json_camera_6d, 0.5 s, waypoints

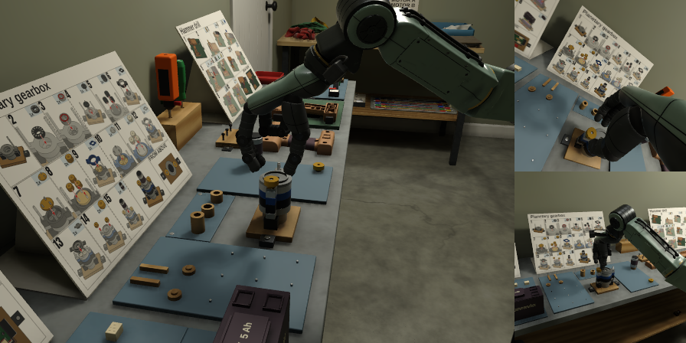R 26 -15 774, 0 91 41, -92 -17 36, 37, tips 19 29 149, 31 84 150, 8 85 150, -13 48 80. Camera 437, 0 -91 -42
{"arm": {"position": [0.026, -0.015, 0.774], "rotation": [-0.401, 0.378, -0.834, -0.916, -0.169, 0.363], "gripper": 0.037, "thumb": [0.019, 0.029, 0.149], "index": [0.031, 0.084, 0.150], "middle": [0.008, 0.085, 0.150], "ring": [-0.013, 0.048, 0.080]}}

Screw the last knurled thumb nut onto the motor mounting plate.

{"arm": {"position": [0.089, -0.054, 0.912], "rotation": [0.096, 0.416, -0.904, -0.995, 0.043, -0.086], "gripper": 0.038, "thumb": [0.019, 0.028, 0.149], "index": [0.031, 0.085, 0.150], "middle": [0.008, 0.085, 0.150], "ring": [-0.013, 0.048, 0.079]}}
